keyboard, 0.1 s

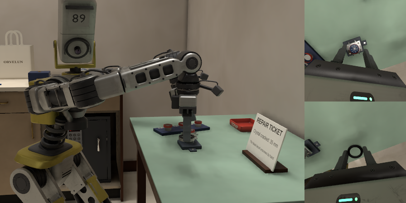R 102 309 1064, 0 100 0, -7 0 -100, 45. L 134 322 1292, 27 96 -11, -38 0 -92, 51. Base. Camera 419, 0 20 98, 100 -1 0

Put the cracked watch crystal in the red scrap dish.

R> x10 L> f8 w1
